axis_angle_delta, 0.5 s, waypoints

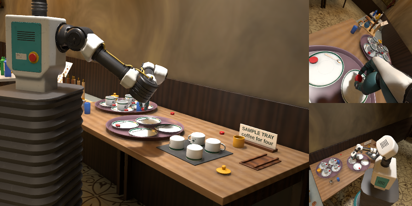R 412 -352 899, 1 -1 -100, 60 80 0, 10, tips 15 29 124, 15 64 126, 7 45 67, -10 41 59, -21 41 54. Base. Camera -1281 -871 1320, 94 26 -22, 27 -96 5

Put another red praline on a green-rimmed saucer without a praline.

position: -0.6 0.7 -6.7; rotation: 0.10 0.20 0.97 0.4; gripper: 0.0; thumb: 0.1 0.8 -0.2; index: 0.1 -0.8 -0.2; middle: 0.0 0.0 0.0; ring: 0.0 0.0 0.0; little: 0.1 0.0 0.1
base: 0.0 0.0 0.0
